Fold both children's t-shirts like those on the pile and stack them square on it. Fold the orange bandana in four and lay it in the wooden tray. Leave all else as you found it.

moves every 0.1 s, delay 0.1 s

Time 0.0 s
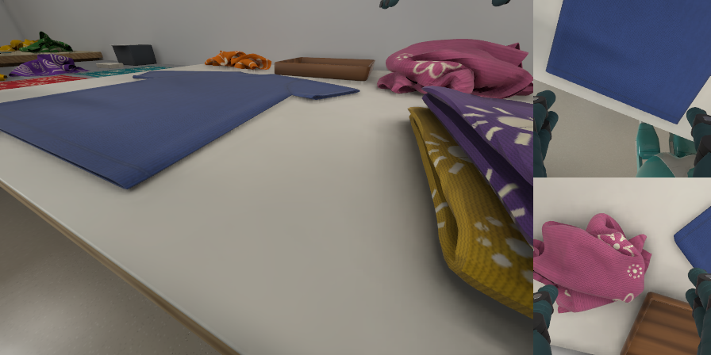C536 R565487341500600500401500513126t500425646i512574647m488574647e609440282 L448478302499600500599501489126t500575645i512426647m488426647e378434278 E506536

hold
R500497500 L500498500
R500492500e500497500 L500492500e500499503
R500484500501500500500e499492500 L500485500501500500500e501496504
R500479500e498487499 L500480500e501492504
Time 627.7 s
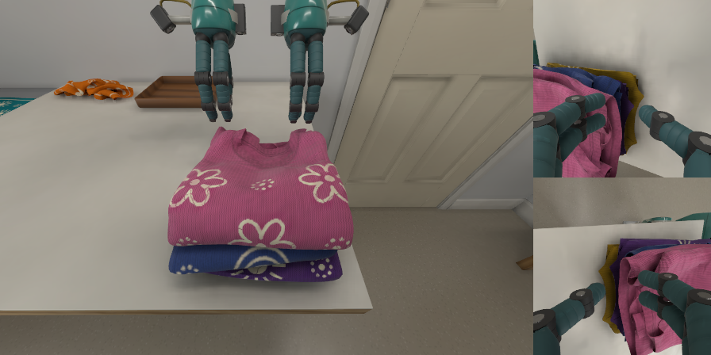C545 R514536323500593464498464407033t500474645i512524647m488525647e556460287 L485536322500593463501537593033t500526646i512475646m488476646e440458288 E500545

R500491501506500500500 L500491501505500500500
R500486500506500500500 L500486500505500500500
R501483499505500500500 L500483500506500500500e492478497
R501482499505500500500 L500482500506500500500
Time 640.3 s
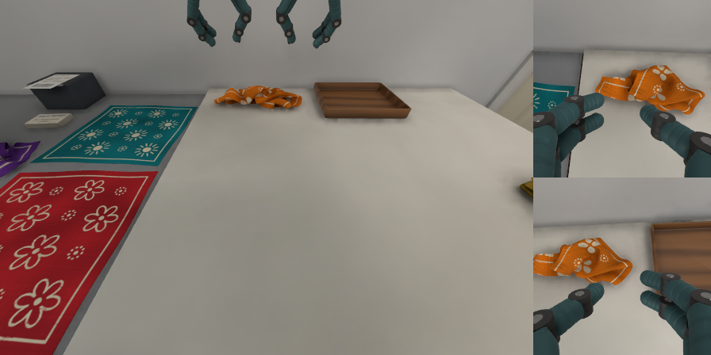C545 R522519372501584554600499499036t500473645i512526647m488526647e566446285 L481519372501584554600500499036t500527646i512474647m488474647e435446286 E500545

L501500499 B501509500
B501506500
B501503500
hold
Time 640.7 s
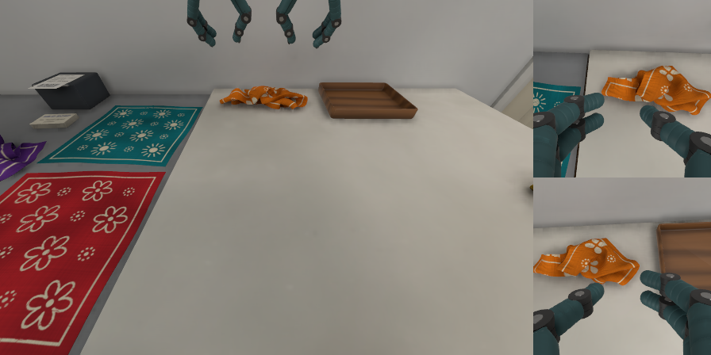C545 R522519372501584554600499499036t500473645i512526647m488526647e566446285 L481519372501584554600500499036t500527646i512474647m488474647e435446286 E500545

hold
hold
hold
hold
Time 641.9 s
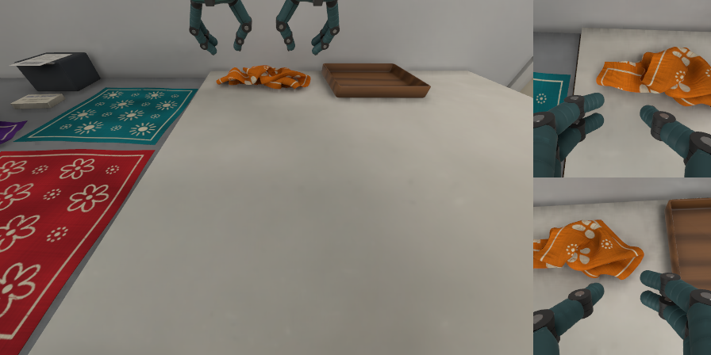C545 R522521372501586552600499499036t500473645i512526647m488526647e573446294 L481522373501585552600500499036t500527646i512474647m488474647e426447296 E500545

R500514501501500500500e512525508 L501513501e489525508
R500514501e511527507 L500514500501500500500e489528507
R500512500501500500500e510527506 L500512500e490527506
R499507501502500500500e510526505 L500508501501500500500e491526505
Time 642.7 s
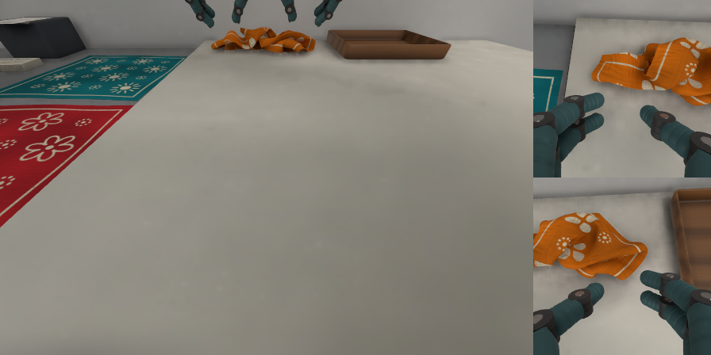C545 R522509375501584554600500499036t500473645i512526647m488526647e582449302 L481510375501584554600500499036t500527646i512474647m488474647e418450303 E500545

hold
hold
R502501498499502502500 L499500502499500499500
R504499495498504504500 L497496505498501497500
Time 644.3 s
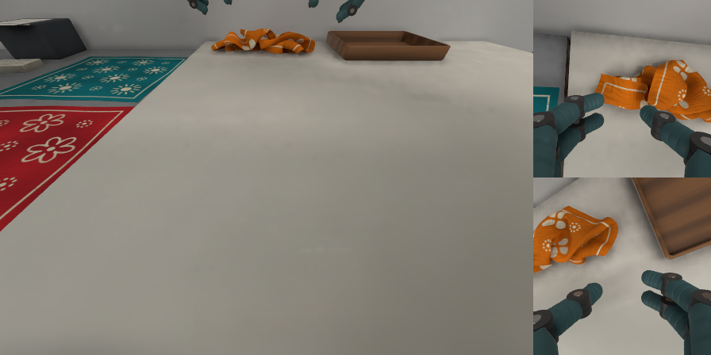C545 R531505364489591540590526466039t500471646i512527647m488527647e596449296 L476504385521588544598480494036t500527646i512474647m488474647e415452302 E500545

R510495489494510510500 L495499509497502494500
R510496489494510510500 L495500508497502494500
R510496489494510509500 L495501507497502494500
R510495489494509509500t500499500i500501500m500501500 L496501507497501494500
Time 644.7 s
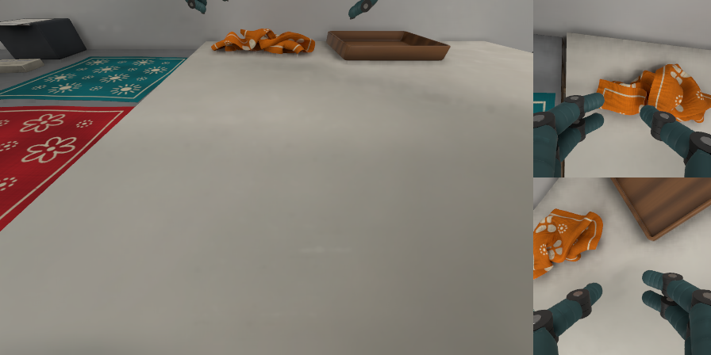C545 R535503359481592534579535450040t500471646i512528647m488528647e603449292 L474504389530587538595470493036t500527646i512474647m488474647e416454303 E500545

R509495489494509509500 L496502507497501494500
R509496490495509509500 L496505505497502494500
R509496490495508508500t500499500 L496508505497502495500
R509496490495508508500m500501500 L496509505497501496500
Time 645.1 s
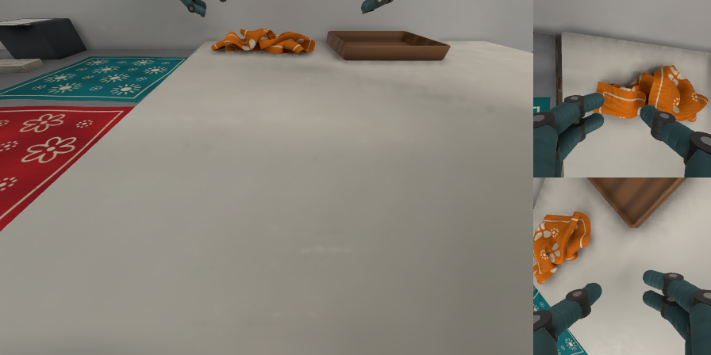C545 R539501354473591530566541437041t500470646i512529647m488529647e610449287 L472505392539586533592461492036t500527646i512474647m488474647e419457304 E500545

R508496491495508507500 L497510505497501496500
R507496492495507507500 L497512504498501496500
R507497493496506506500 L497513503498501496500
R507498493496506506500 L497512503498501496500
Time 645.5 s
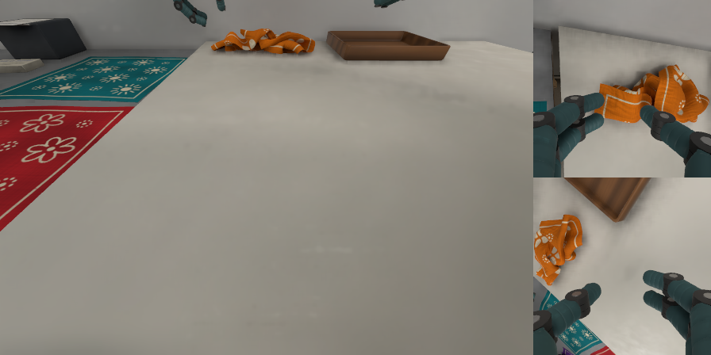C545 R542499350466590527554542427042t500470646i512529647m488529647e615449283 L471510393545584529589455492036t500527646i512474647m488474647e423461305 E500545

R506497493497506506500 L498510503498501496500
R506497494497505505500t500499500i500501500 L498511503498501497500
R505498494497505505500 L498511502498501497500
R504498495497504504500 L499509501
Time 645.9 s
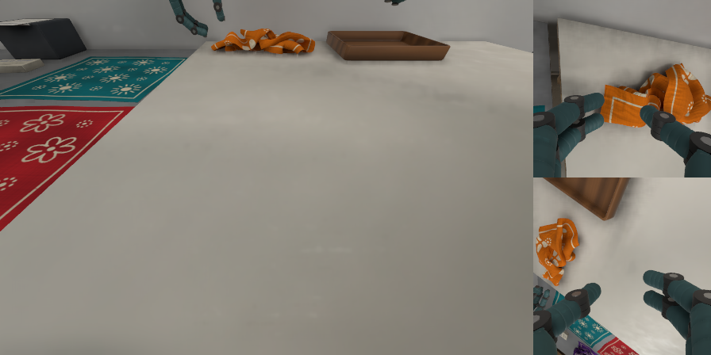C545 R545498347460588526542543420043t500469646i512529647m488529647e620449277 L470516395552582524586449492036t500527646i512474647m488474647e432464306 E500545

R502499497498502502500 L499505500499500499500
R501500499499501501500
L500500501
hold
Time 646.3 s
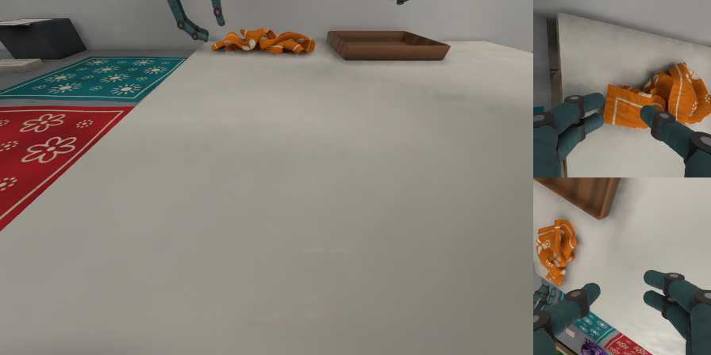C545 R546498346458587525539542418043t500469646i512530647m488529647e621449276 L470517395552582523585448493036t500527646i512474647m488474647e435465306 E500545

hold
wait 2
R500499500 L500499500
R500498500 L499497500
R500498499 L499496501
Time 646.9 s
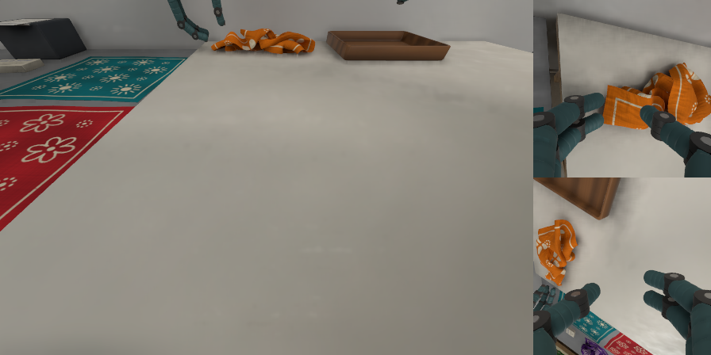C545 R546497346458587525540542419043t500469646i512530647m488529647e621449276 L470516395552582524585448493036t500527646i512474647m488474647e436464307 E500545

R500498499 L499496501e500498499
Re500495499 L501497500e497500500
Le498500500
hold
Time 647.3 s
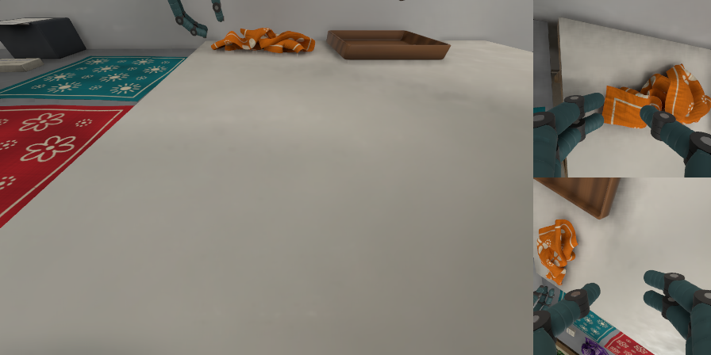C545 R546496346458587525539542418043t500469646i512530647m488529647e621448276 L470515395552582524585448493036t500527646i512474647m488474647e436463307 E500545

hold
L500502500501501500500
L500504500502503500500m500501500
L499506500502504500500e506502499
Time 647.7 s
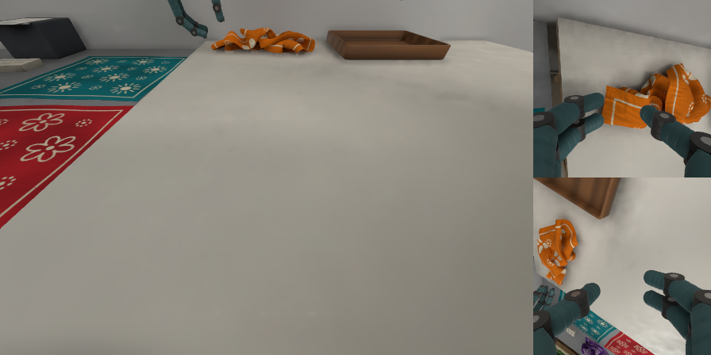C545 R546496346458587525540542418043t500469646i512530647m488529647e621447276 L470515395552582524585448491036t500527646i512474647m488474647e435463307 E500545

L501506500502504500500t500499500i500501500e507502499
L500506500503504501500e504503500
L500506500503504501500m500501500e503503499
L500507499503505500500t500499500i500501500e505503500
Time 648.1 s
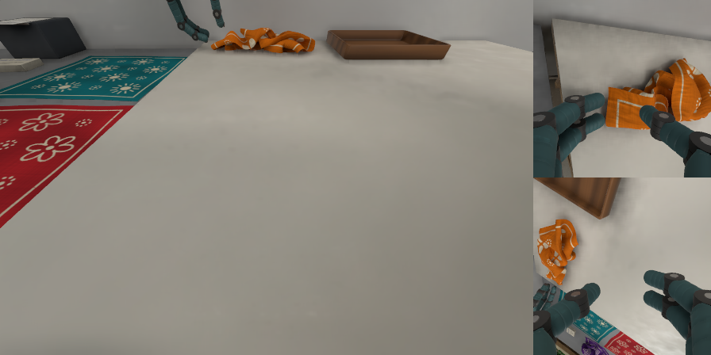C545 R546496346458587525540542419043t500469646i512530647m488529647e621447276 L470518395554581524584449483034t500526646i512475647m488475647e438465307 E500545

L501507499504506500500e506503500
L501504500504505501500t500499500i500501500m500501500
L501503500503504501500
L503504499502503500500t500495499i500504499m500504499e492505500
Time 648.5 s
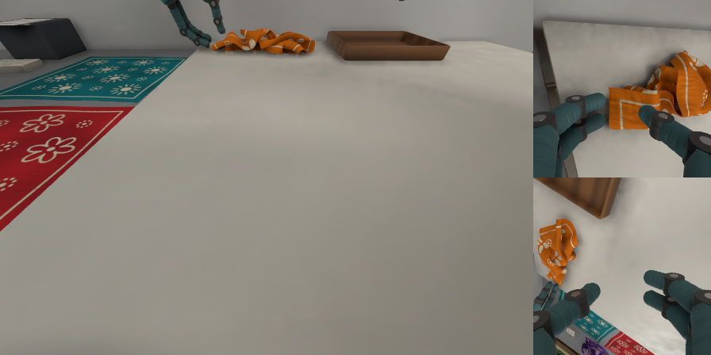C545 R546497345458587525540542419043t500469646i512530647m488529647e621447276 L470521395555580524583450474033t500525646i512476647m488476647e439466306 E500545

L506503499501502500500t500497500i500503500m500503500e489505499
L508503499t500494499i500505499m500504499e490505498
L510502498t500500501i500501500m500501500e489504499
L507500499t500501500e493502498
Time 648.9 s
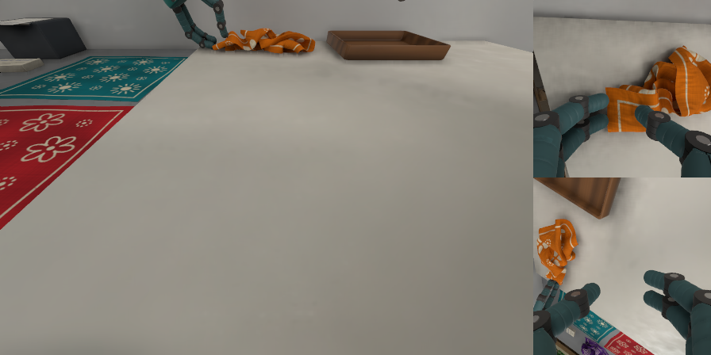C545 R546497346458587525540542418043t500469646i512530647m488529647e621447276 L473522394556580524582451472024t500521645i512479646m488479646e436468306 E500545

Le497500499
hold
hold
L502500500
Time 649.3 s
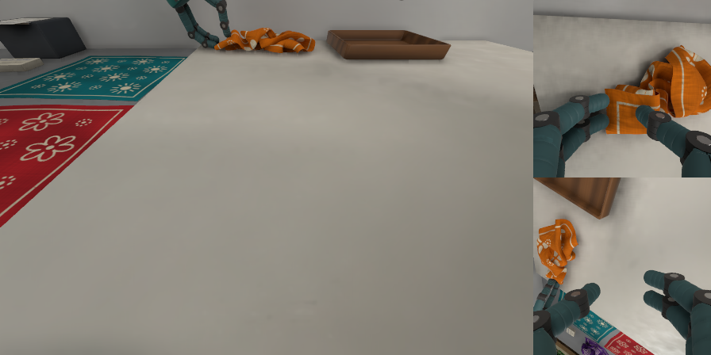C545 R546496346458587525540542418043t500469646i512530647m488529647e621447276 L474522394555580524582451472026t500522645i512479646m488479646e434468306 E500545

L503500500t500495498i500503499m500503499
L503501500t500490497i500507498m500507498
L503501500t500486495i500510497m500510497
L502501500i500509498
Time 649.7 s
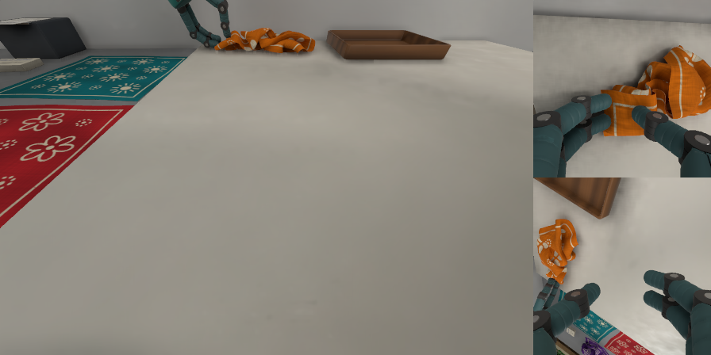C545 R546496346458587525540542419043t500469646i512530647m488529647e621447276 L476522394556580524582451472016t500516643i512483645m488483645e434468306 E500545

L502501500t500493498m500506499
Lt500500501i500502500m500502500
Lt500503503i500499502m500499502
Lt500504503
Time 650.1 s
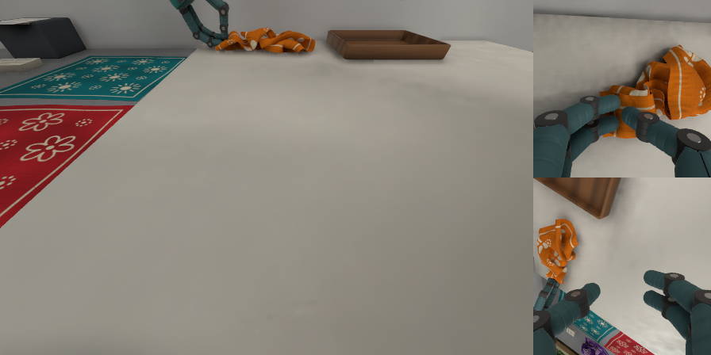C545 R546496346458587525540542418043t500469646i512530647m488529647e621447276 L476522394556580524582451472002t500509641i512490644m488490644e435468306 E500545

L499500501t500504502i500497501m500497501
Lt500504502i500497501m500497501
L501501500t500505502i500497501m500497501
L500502500m500497501e507500500
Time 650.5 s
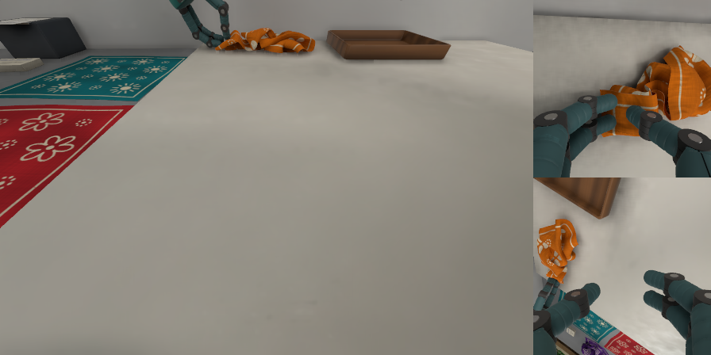C545 R546496346458587525540542418043t500469646i512530647m488529647e621447276 L476522394556580524582451472011t500514644i512486646m488486646e436468306 E500545

L499502501t500497499i500502499m500502500e512499500
L499502501t500491497i500507498m500506499e512497500
Lt500487494i500510496m500508497e510499500
L499501500t500489496m500507498e508499500
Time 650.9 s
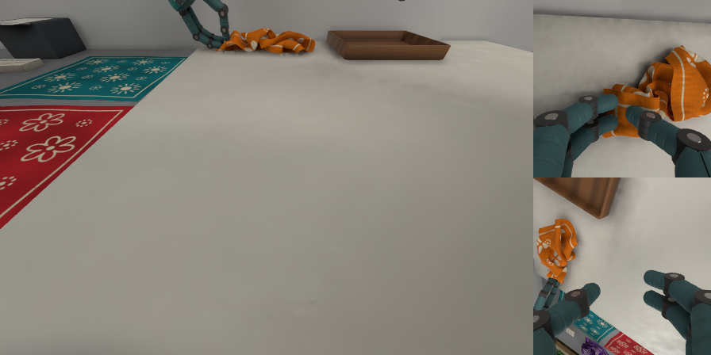C545 R546497346458587525540542418043t500469646i512530647m488529647e621447276 L476523395555580524583451472003t500510643i512489645m488490645e440468306 E500545

Li500506498m500505498e505500500
L500500500m500504499
Lt500497499i500504500
Lt500496499m500505499
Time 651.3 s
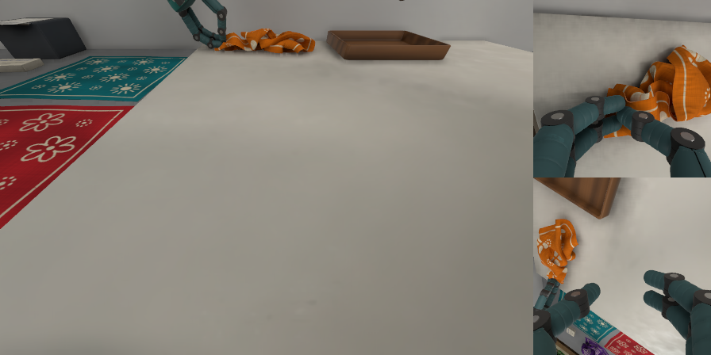C545 R546496346458587525540542418043t500469646i512530647m488529647e621447276 L476523394556580524582451472000t500504641i512495643m488493644e442468306 E500545

L500500500e505499500
L499500500501500500500t500495498i500504498m500506498
Lt500494498
Li500505499m500506498
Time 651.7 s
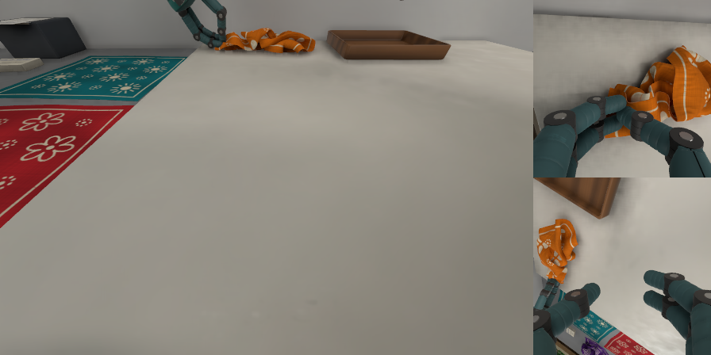C545 R546496346458587525540542418043t500469646i512530647m488529647e621447276 L476523395556579524582451471000t500503642i512496644m488494644e446467306 E500545

Li500504499
Li500505499m500506498
Lt500494498i500506498m500505499
Lm500505498
Li500506497
Lt500493497i500507498m500506498
L500498501e489501500
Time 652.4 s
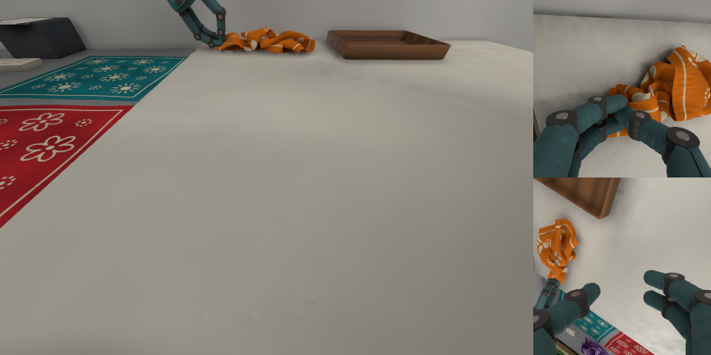C545 R546496346458587525540542419043t500469646i512530647m488529647e621447276 L476523395556579524582451471000t500502642i512496645m488497644e447467306 E500545

L500493501e473502501
L499490498499500500500t500492496i500508496m500507497e461499499
L499485497e461497498
L499486493498498501500i500508496e467494497
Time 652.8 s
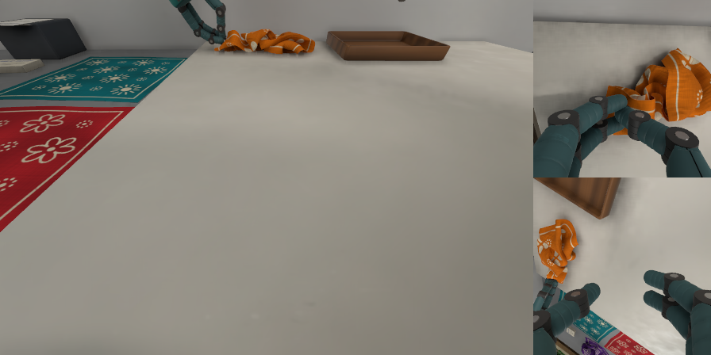C545 R546497345458587525540542419043t500469646i512530647m488529647e621447276 L475520395556580524582451471000t500502643i512497645m488497645e436467306 E500545

L500482492498496503500e473490496
L500481491498495504500
L500484490497495504500
L500488490497495504500
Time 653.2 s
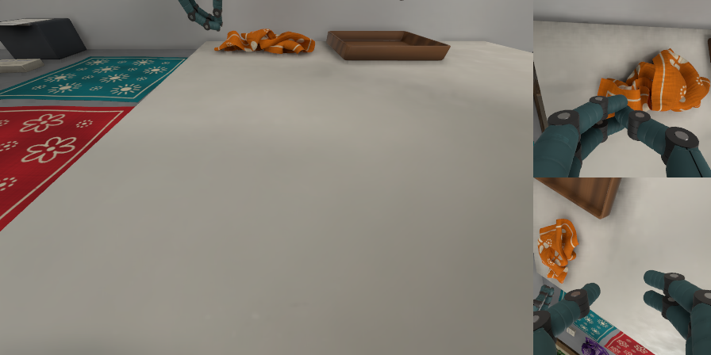C545 R546496346458587525540542419043t500469646i512530647m488529647e621447276 L475513391551583525586454477000t500502643i512497645m488497645e424463305 E500545

L501489492498496503500
L500492493498497503500t500498499i500503499m500502499
L499496496t500503502i500499501m500498501
L500498499t500503501
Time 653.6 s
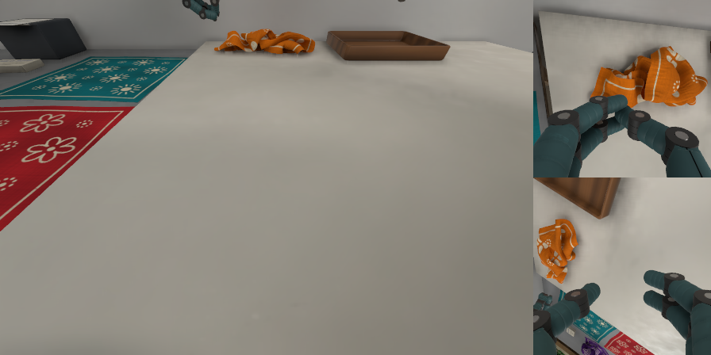C545 R546497345458587525540542418043t500469646i512530647m488529647e621447276 L474509387544586525590459485000t500502643i512497645m488497645e419458304 E500545

hold
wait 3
L501500500
hold
hold
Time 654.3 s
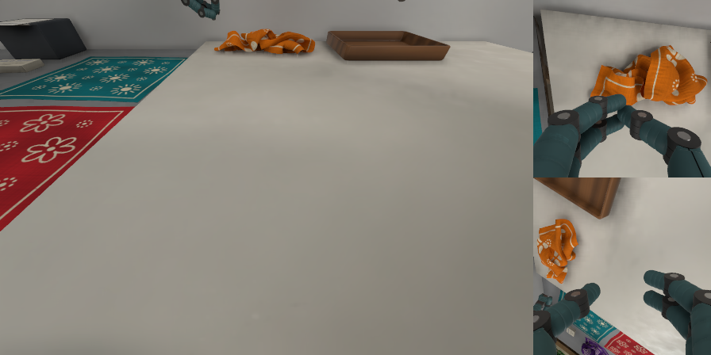C545 R546497345458587525540542419043t500469646i512530647m488529647e621447276 L475508387544587525590459485000t500504643i512496646m488496646e419458304 E500545

hold
L501500501502500505500t500501501i500499500m500499500
L503501503503500510500t500504501i500497500m500496500
L505503506504500514500t500513502i500488501m500488501
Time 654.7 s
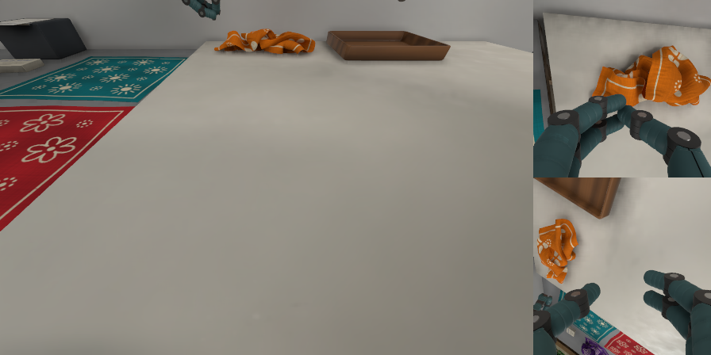C545 R546497345458587525540542418043t500469646i512530647m488529647e621447276 L475508387539588526592464484000t500504644i512495646m488495646e419457304 E500545

L505507509505499518500t500507502i500494501m500494501
L506510510505499519500t500512501i500488500m500489501
L506512510505500518500t500504500i500496500m500496500
L506513510504500516500t500510500i500490500m500490500
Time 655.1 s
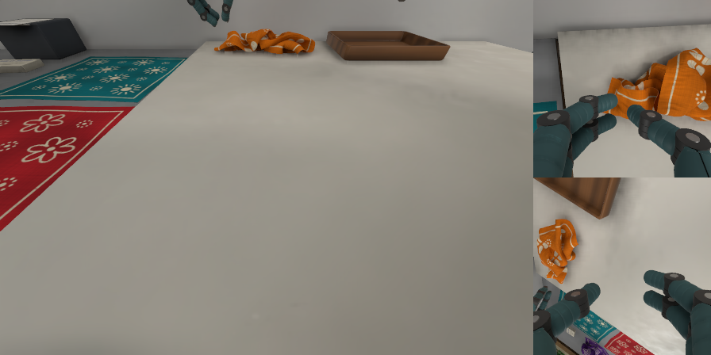C545 R546497345459587525540542418043t500469646i512530647m488529647e621447276 L477512391515593533598490483013t500516646i512486647m488485647e430455306 E500545

L506513509502500513500
L504509505501500508500
L501503502
hold
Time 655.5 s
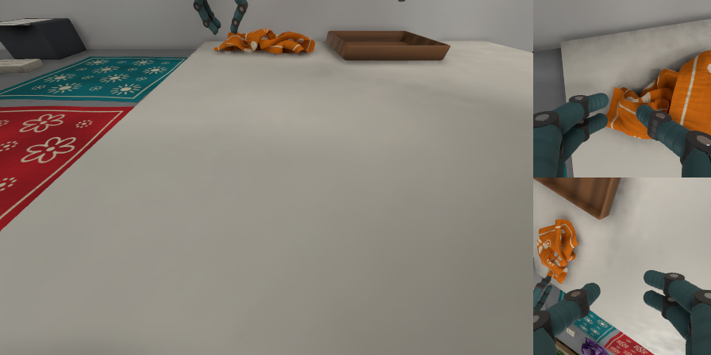C545 R546497345458587525540542418043t500469646i512530647m488529647e620447276 L478517394500593536598506483028t500523646i512478647m488478647e443457307 E500545

hold
L500505500
L500509500
L500513499
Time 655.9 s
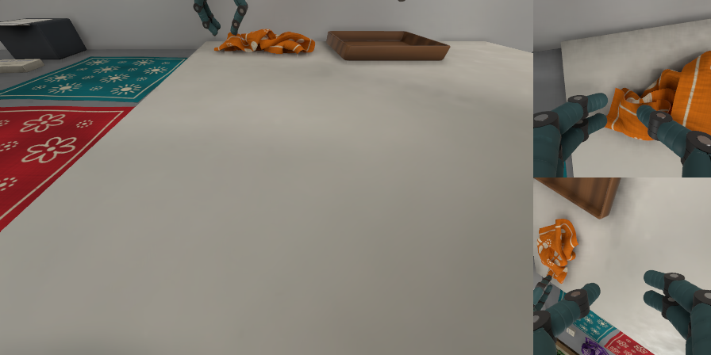C545 R546497345458587525540542419043t500469646i512530647m488529647e621447276 L478519394500593536598506483029t500524646i512477647m488477647e444457307 E500545

L500514500
L499514500
L499511500
L500506499
